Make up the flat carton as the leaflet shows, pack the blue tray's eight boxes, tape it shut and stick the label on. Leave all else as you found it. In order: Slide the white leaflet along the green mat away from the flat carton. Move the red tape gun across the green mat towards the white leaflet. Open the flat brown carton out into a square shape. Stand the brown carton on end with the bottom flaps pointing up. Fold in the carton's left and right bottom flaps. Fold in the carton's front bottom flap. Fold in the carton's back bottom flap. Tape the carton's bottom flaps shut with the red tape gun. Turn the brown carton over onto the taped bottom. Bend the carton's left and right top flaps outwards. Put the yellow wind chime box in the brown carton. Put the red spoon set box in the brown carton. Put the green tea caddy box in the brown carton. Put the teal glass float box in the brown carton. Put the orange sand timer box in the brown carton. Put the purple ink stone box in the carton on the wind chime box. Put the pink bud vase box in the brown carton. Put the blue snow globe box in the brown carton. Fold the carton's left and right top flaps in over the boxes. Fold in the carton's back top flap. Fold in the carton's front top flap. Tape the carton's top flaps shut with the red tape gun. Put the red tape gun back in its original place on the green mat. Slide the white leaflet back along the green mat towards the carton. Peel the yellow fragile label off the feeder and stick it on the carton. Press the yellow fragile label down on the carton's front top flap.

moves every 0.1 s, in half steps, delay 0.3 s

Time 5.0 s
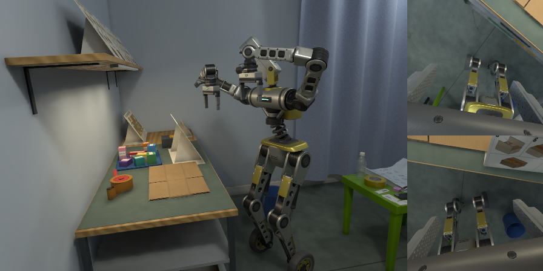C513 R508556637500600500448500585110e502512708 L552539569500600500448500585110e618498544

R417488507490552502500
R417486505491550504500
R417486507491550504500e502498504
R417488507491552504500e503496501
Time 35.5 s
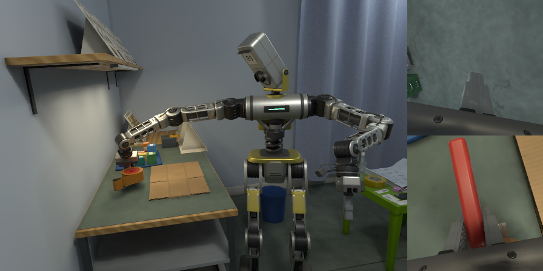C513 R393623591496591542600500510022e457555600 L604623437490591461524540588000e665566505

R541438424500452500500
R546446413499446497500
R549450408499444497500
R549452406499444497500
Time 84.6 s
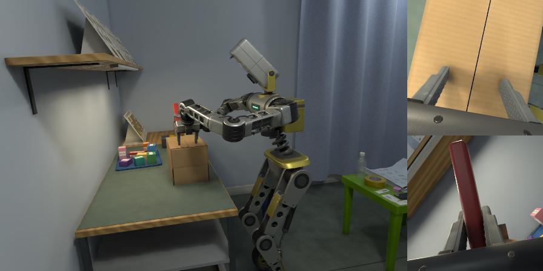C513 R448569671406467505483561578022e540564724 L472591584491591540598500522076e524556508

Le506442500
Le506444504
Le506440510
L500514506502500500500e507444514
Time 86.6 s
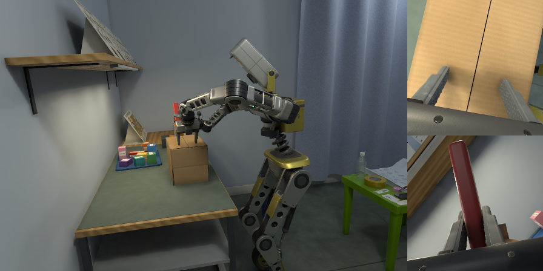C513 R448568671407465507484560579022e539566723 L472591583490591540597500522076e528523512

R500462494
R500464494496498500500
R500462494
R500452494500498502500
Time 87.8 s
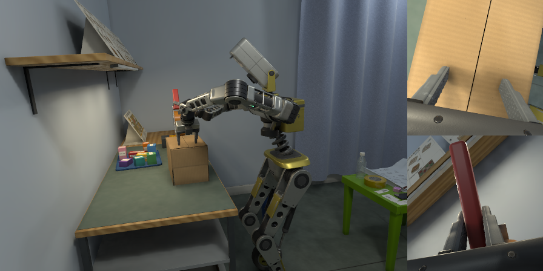C513 R450547659408461501481545587022e536564722 L472591583490591541597500522076e528523512

R506494458514500503500
R505496470512498501500
hold
R498502500504500500500
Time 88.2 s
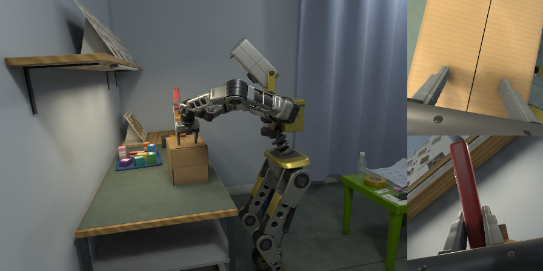C513 R452545650409459498481539590022e530566718 L472591583490591541597500522076e528523512

hold
hold
R501496486512500503500 L506474490
R503488472520500505500 L507434476
R506484462526500505500 L507404470504496502500e539462472
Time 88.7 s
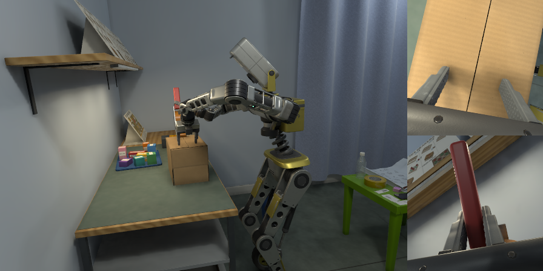C513 R453545649409460497480538591022e529567718 L472591583490591541597500522076e528523512

R508484458526500507500 L511402469508488504500e545458470
R510484450530500507500 L513402471512478505500e554460464
R511484439536500506500 L513400473514468507500
R513486435538500508500 L513402473516464509500
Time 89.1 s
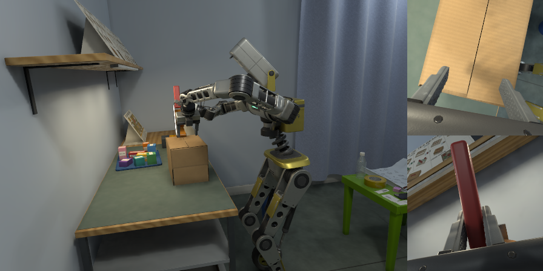C513 R454542642410457491480524595022e526567715 L474574578488590542596501526077e535517507

R513490435538498508500e471494477 L515402473516464509500e567466467
R513496433536498506500e471492475 L515402471516464509500e567466473
R513500433536500506500e469496473 L513400471516462509500e565468479
R513506433538500506500e471498471 L513402471516464507500e561474483
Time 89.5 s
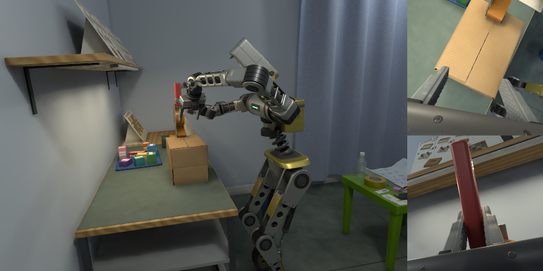C513 R457538629412456481479499598022e520567711 L477553572471583547587502549077e549509499

R513510433538500506500e471498471 L513408471514466507500e556478490
R513516431538500506500e471498469 L507442484510478506500e536486494
R513520431538500506500e470498465 L502480494
R511526431538500506500e470496463
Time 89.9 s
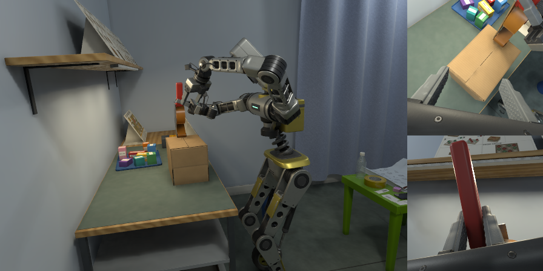C513 R460537616415457469480472594022e514567704 L480532565453575546570500571077e562503496

R511530431536500506500e470498461
R513534429532500507500e468498455
R515534427530498505500e470502449
R515538427528498505500e472506447
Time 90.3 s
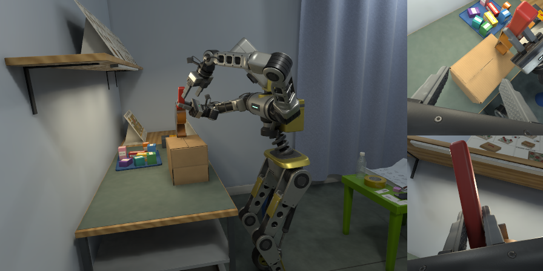C513 R463542601417463458483446582022e507566696 L481530565451574546568500573077e564503495

R515540427528500505500e471504443
R516540419526500503500e469502429
R518536411522500503500e470508415
R518526413514500501500e474508415
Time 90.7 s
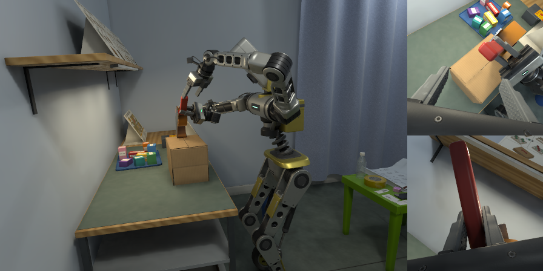C513 R466549586419470449486426566022e501565686 L481530565451574546568500573077e563503495

R517512421 L498500508498500498500
R515506425498498498500 L486502543494500494500
R515506427498500500500 L470506581490500490500
R515506429498500500500e497508422 L462510602487500489500e434462597
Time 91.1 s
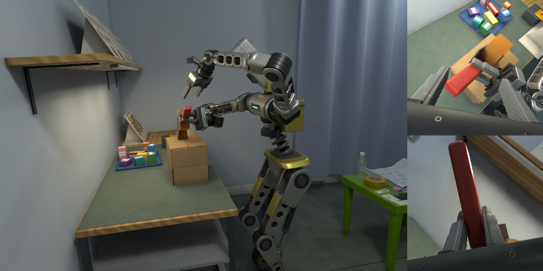C513 R470554568420475446488417555022e496566668 L481530565451574545568500573077e563502496

R515506429498500498500e501504424 L464510602487500487500e437470605
R517506427498500498500e505504426 L468516593489500486500e442484603
R517506425498500498500 L470528585489500488500e446498594
R515506427498498500500 L475544569490500490500e453508578
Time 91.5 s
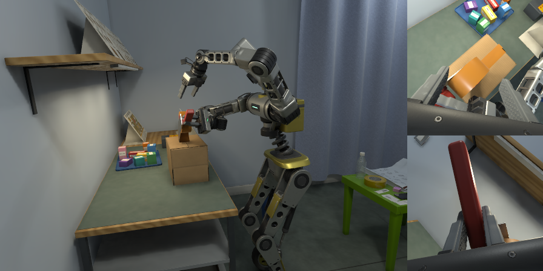C513 R473555553420476445489416553022e495567652 L474531584458582539568500573077e550496515

R513504431498498500500 L482558557492500492500e461514560
R510504450 L486578541494500492500e468518541
R507500470496500498500 L491592528494500494500e471520527
R503500482 L495604520494500494500e473524519
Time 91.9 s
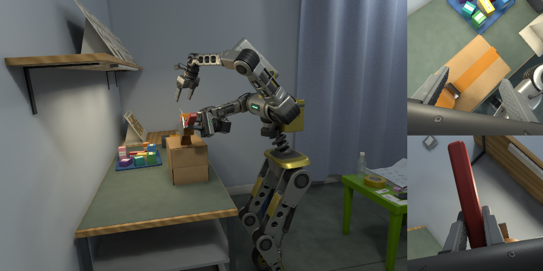C513 R477556537420477444489414550022e498567637 L468540600465588532568500573077e540497532

R503500484 L497608516496500494500e471526517
L497610512496500494500e471530519
L499610512494500494500e469534523
L501606514494500494500e469536527
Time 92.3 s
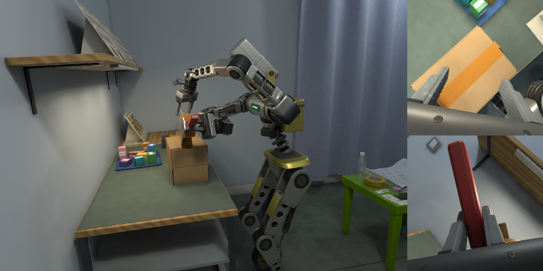C513 R478556532420477444489414550022e499567631 L467561605469591529568500573077e533502537

L499596512496500494500e473534527
L498572506e481528517
R500500500 L498548500e484524503
L500534498e486522493
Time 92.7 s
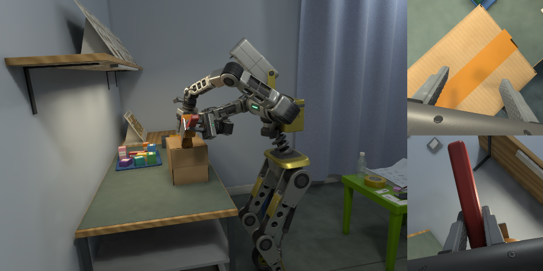C513 R478556532420477444489414550022e499567631 L467584607473593525568500573077e527509542

L500530500e488520495
L500520500e492512500
Le494508502
hold
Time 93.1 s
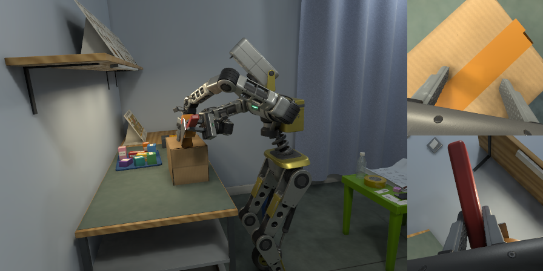C513 R478556531420477444489414550022e499567631 L466591607473593525568500573077e524513542

hold
R501496488
R503492474
R507496466
R505506470
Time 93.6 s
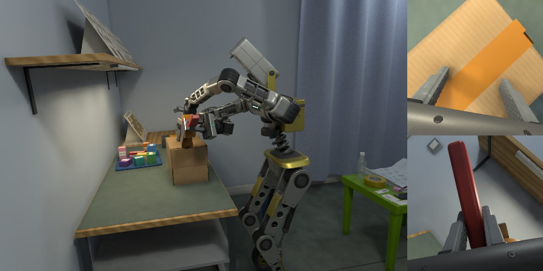C513 R478556531420477444489414550022e500567630 L466591607472593525568500573077e524513542

R503520480502500502500
R500530492506500502500
R496526506506500502500
R495516516508500502500
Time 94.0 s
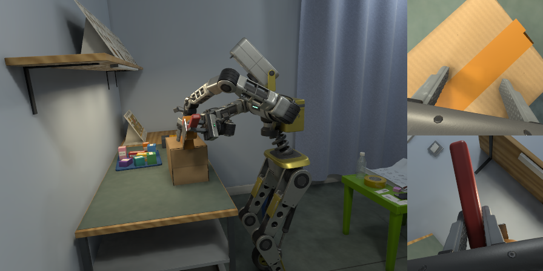C513 R480557525420477445488416553022e503568624 L466591607472593525568500573077e524513542

R495508514
R494506508
R494514504
R496524504
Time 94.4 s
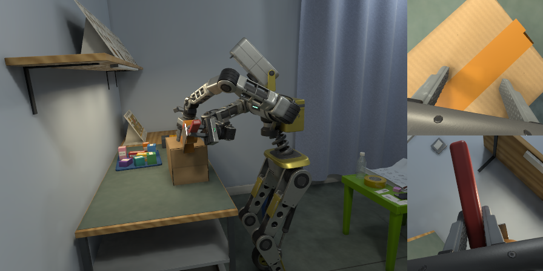C513 R480561526421477444488414550022e502570626 L466591607472593525568500573077e524513542

R496528504e500504502
R496528504e500502500
R496528504
R496526504
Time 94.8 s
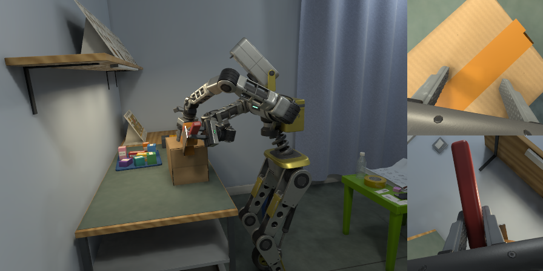C513 R480565526420477444488415551022e503572626 L466591607472593525568500573077e524513542

R494516504
R494504506504502502500
R493484518492502498500
R489466534480502495500
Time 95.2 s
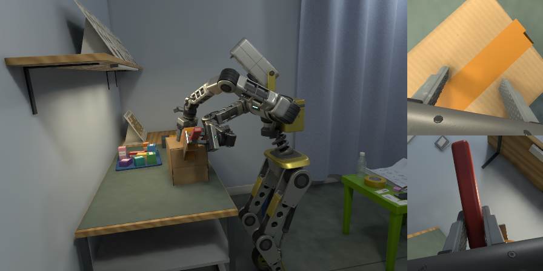C513 R480570526420477444488415551022e504574626 L466591607472593525568500573077e524513542

R486456543472500495500
R486458545472500495500e489500528
R488462547470500495500e489498528
R490464546472500495500
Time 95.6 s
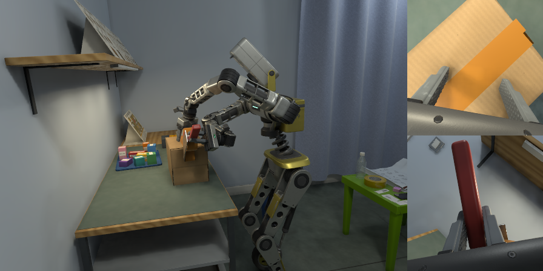C513 R479566531419473447486422561022e502576630 L466591607472593525568500573077e524513542

R493480528484500497500
R496494502500502500500
R503504470512500501500
R510508450516500503500
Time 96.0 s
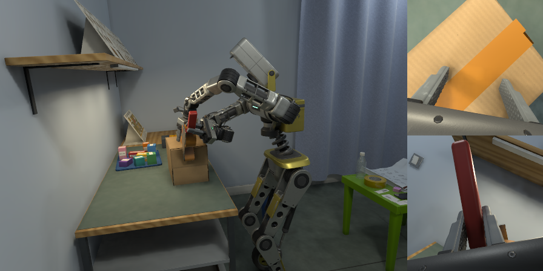C513 R476558540418465454483439577022e501576635 L466591607472593525568500573077e524513542

R508508460512500503500
hold
hold
hold
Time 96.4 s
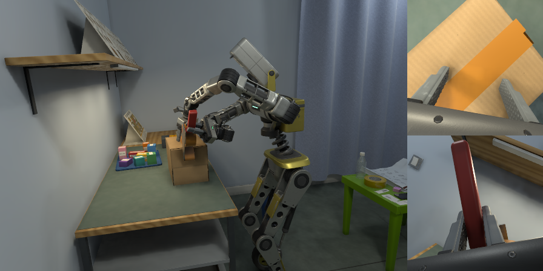C513 R478559533418467453484434573022e503576629 L466591607472593525568500573077e524513542

hold
hold
L502460496502500500500
L504402490504498504500
L501360488506498508500e541446468
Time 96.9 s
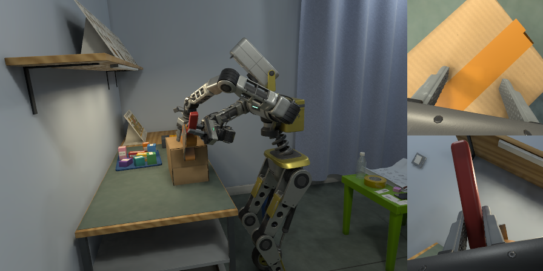C513 R478560533418467452484433573022e503576629 L466591607472593525568500573077e524513542

L503358488506498508500e543448474
L500358490508498508500e539456478
L501362486508498508500e537464480
L507372478506498508500e537468476
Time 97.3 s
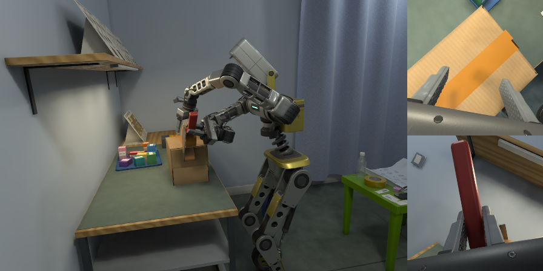C513 R478560533418467452484433573022e503576629 L467571605469591528567500574077e531504536

L514384465506498510500e539470468
L522406445509496512500e548474444
L533430424511496512500e559484419
L544454402513496511500e569496395
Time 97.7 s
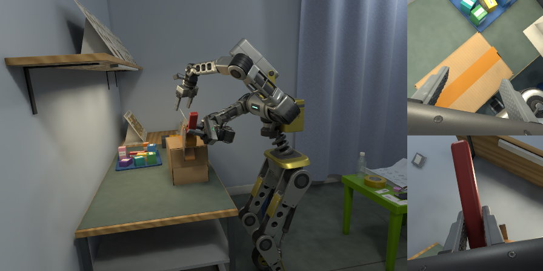C513 R478560533418467452484433573022e503576629 L468542601463587532566500575077e539497531

L551470386513496513500e579510382
L555478379511496514500e587526380
L557482379511498514500e587542388
L555488377511498512500e579568390
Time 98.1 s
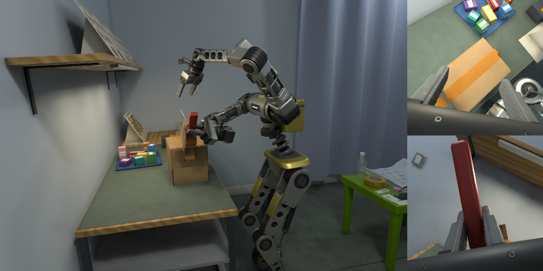C513 R478560533418467452484433573022e503576629 L475528584454581537564500577077e554496510

L551494374510496510500
L548504372506498506500
L546512372
L544518370
